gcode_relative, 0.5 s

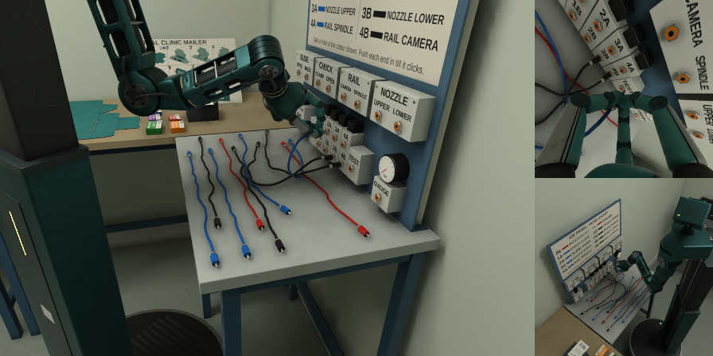R 381 -334 165, 62 -47 -63, -27 -88 39, 0, tips 0 -11 149, 0 0 144, -10 6 151. Base. Camera -360 -697 444, 73 50 -46, 57 -82 2

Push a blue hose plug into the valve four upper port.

G91 G1 X37.3 Y-14.1 Z-39.7 A0.2 B0.1 C1.5 S28.3
